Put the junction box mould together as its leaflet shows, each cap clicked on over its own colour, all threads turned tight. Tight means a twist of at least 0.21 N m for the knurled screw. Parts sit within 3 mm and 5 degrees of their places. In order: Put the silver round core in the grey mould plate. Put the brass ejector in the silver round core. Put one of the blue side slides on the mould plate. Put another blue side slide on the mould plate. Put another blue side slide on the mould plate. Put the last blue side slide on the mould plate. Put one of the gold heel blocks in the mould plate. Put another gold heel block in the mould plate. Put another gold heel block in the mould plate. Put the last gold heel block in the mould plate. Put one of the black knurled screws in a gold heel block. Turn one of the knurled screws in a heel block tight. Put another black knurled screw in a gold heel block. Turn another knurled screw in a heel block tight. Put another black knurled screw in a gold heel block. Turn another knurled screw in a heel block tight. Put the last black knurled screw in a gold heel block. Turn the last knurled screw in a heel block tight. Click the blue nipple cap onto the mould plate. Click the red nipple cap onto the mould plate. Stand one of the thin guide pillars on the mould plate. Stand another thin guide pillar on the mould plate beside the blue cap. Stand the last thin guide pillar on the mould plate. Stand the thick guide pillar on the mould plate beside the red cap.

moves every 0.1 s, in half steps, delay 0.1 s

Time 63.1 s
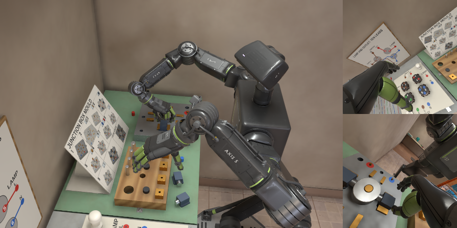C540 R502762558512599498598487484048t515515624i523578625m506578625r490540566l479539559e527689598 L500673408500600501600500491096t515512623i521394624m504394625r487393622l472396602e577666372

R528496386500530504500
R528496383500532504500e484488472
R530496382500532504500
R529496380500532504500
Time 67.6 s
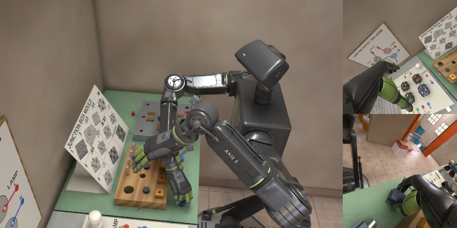C540 R522783463501600499553499415028t515525624i524568625m506568625r490540562l479540557e512705551 L500673408500600501600500491096t515512623i521394624m504394625r487393622l472396602e577665372

Rr500500497l500500498
Ri498483495r500500497l500500498
hold
R501494502m500485494r500501497l500501498
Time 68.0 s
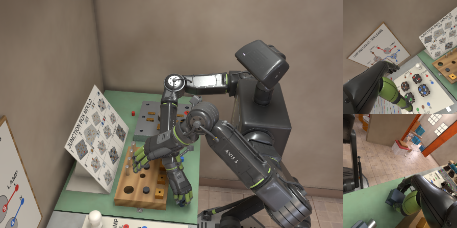C540 R522783463501600499553499415028t515525624i524568626m506568625r490540559l479540554e512705551 L500673408500600501600500491096t515512623i521394624m504394625r487393622l472396602e577665371

R503476501e499498503
R503452505e499490514
R504430523500502500500r499501499l500501498e498470533
R505418545500506500500
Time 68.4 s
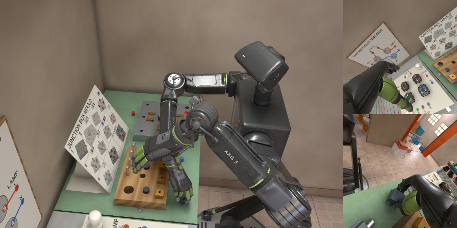C540 R522775465501600499553499415028t514525624i524568626m507568625r490541557l478541552e511702555 L500673408500600501600500491096t515512623i521394624m504394625r487393622l472396602e577666372

R509438582500510500500
R512464615500512500500r500502499
R513478630500512500500
R512478628500512500500
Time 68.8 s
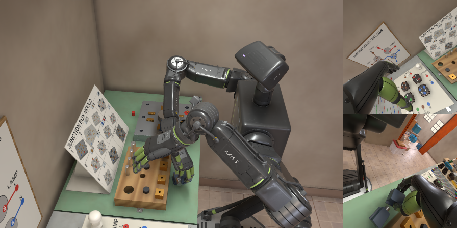C540 R524766486500600499545499411028t514525624i524568626m507568625r490543556l478542551e516692577 L500673408500600501600500491096t515512623i521394624m504394625r487393622l472396602e577666372

R512480628502514499500
R512480628502514499500
R512480628502514499500
R512484628502514499500
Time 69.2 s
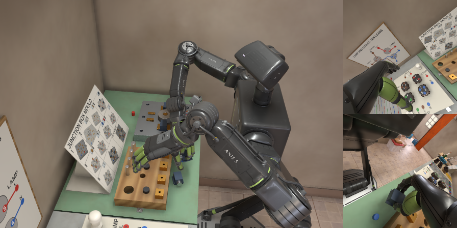C540 R526762514500600499536499407028t514525624i524568626m507568625r490543556l478542551e532689604 L500673408500600501600500491096t515512623i521394624m504394625r487393622l472396602e577666372

R513490630502512499500
R512494631502512499500
R512496631502514499500
R511498629502514499500
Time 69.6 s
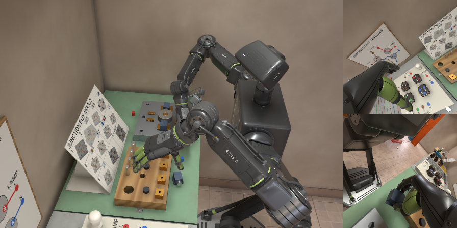C540 R529761541500600499526499403028t514525624i524568626m507568625r490543556l478542551e559693624 L500673408500600501600500491096t515512623i521394624m504394625r487393622l472396602e577666372

R511500629502512499500
R511500629502512499500t505532488
R512500624502512499500
R511502613502512499500
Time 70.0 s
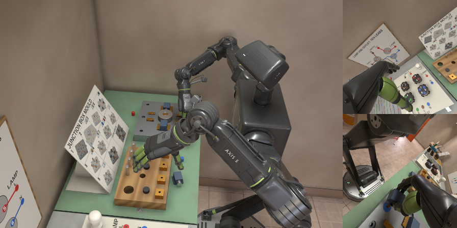C540 R531762569500600499516499401028t515525624i524568626m507568625r490543556l478542551e585700631 L500673408500600501600500491096t515512623i521394624m504394625r487393622l472396602e577666372

R506514584502508499500
R504524553502504499500
R501526527502502499500
R499520510
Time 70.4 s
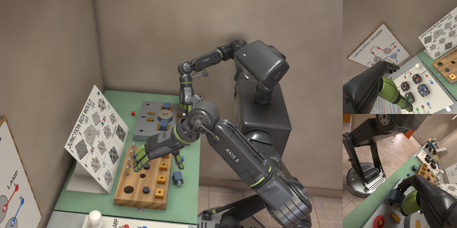C540 R533766582500600499512499401028t515525624i524568626m507568625r490543556l478542551e593702631 L500673408500600501600500491096t515512623i521394624m504394625r487393622l472396602e577666372

R498514501
R500506500
hold
R502498499
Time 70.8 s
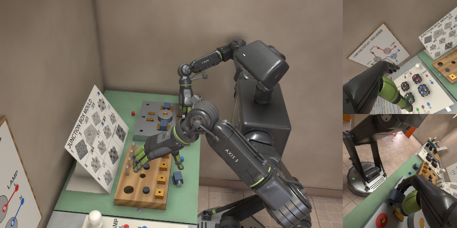C540 R532769582500600500512500401028t515525624i524568626m507568625r490543556l478542551e592702631 L500673408500600501600500491096t515512623i521394624m504394625r487393622l472396602e577666372

hold
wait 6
R499496498
hold
hold
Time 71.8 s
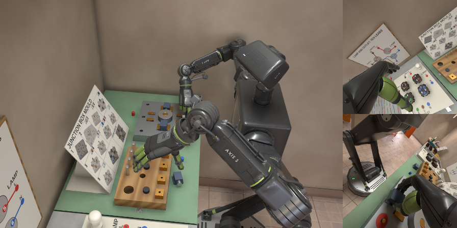C540 R532769582500600500512500401028t515525624i524568626m507568625r490543556l478542551e592702631 L500673408500600501600500491096t515512623i521394624m504394625r487393622l472396602e577666372

hold
R502500499t503531489
R502506499500502500500
R502508499
R500508500501502502500
